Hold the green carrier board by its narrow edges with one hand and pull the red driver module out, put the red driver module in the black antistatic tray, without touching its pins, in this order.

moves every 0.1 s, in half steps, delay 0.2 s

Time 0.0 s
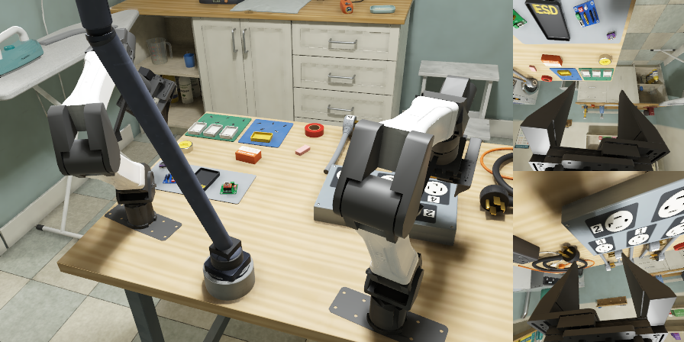C534 R584646440527581552413497549075 L430635510526580555413495548075

hold
L506500498500498500500
L516502495502496500500
L537506489502492498500
L565510483504484498500
L590520475508474495500
L614530469510462493500
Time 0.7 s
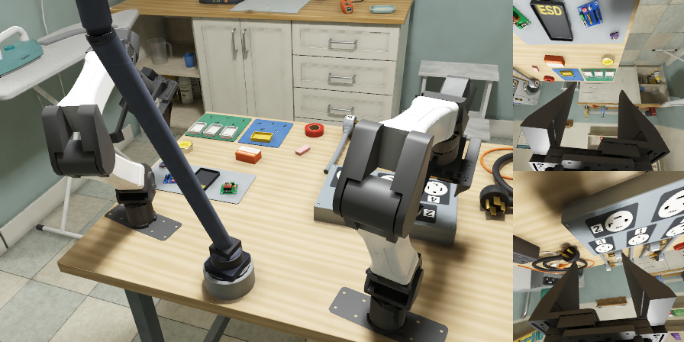C534 R584646440527581552413497549075 L433635509527579554414495550075

L624540464513450491500
L625546460517438489495
L621556461521428486500
L617566459523424484496
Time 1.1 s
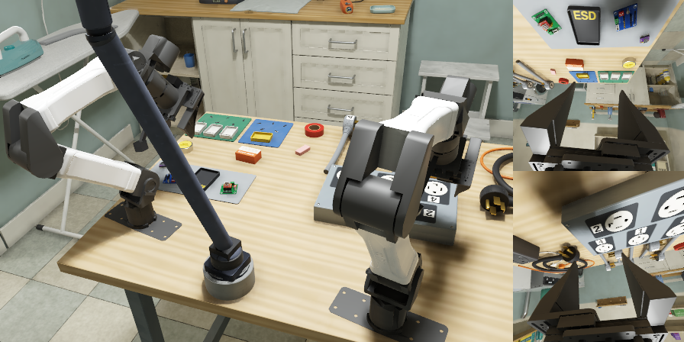C534 R584646440527581552413497549075 L450639502530579554416495554075

L605574456527426480500
L593576453528430476497
L571578456526438474500
L549576464522446476497
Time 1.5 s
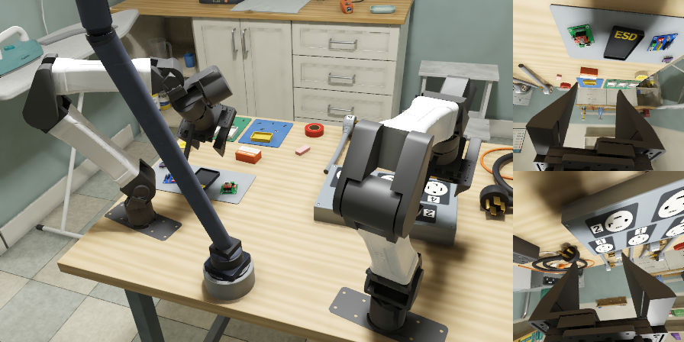C534 R584646440527581552413497549075 L467648493518576562407492536064

L530562476
L515546487513468481500
L508530495
L504518500
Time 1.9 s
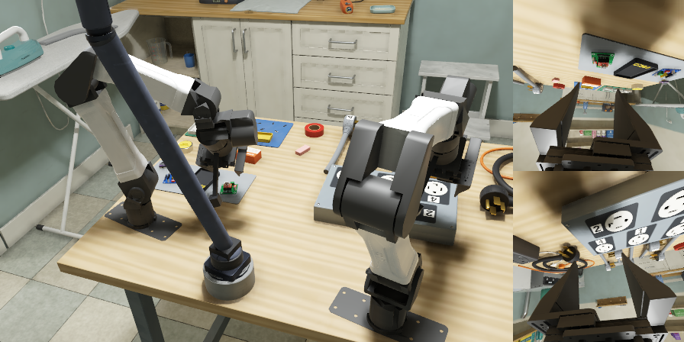C534 R584646440527581552413497549075 L475658487509570571402495517061

L502512502
hold
hold
L500508502
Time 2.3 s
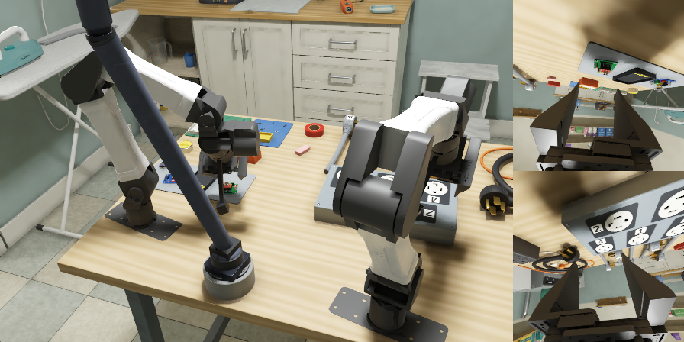C534 R584646440527581552413497549075 L475660486507569572401500510061

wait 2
L507512508506496494500
L511520513507494487500
L506534520507490485500
L498546522507490487500
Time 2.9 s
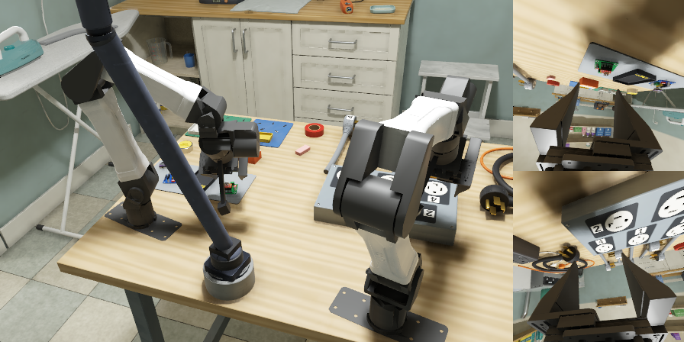C534 R584646440527581552413497549075 L476661486507568573400501509061

L492554521507490491500
L489554519
L491550517506492496500
L495546512506494498500
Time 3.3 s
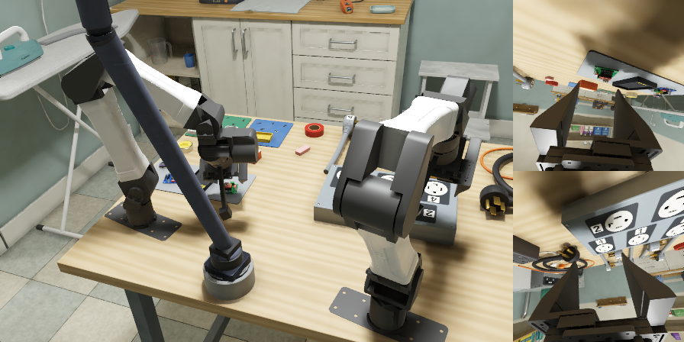C534 R584646440527581552413497549075 L475665487508567574400504507061

L495536512
L495528510504496500500
L493520511504496500500
hold
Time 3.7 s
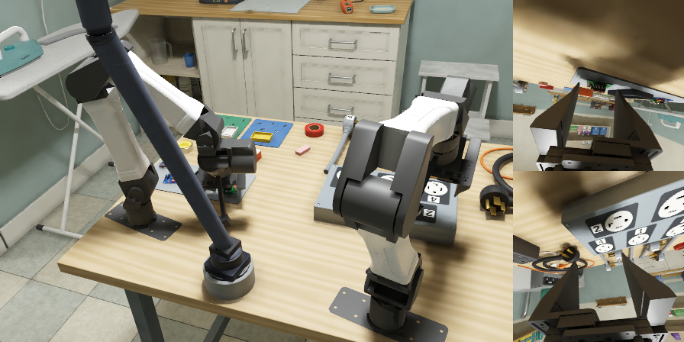C534 R584646440527581552413497549075 L473672488506566575400504505061

L493512511504496502500
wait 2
L493512511504496502472
hold
L495512508
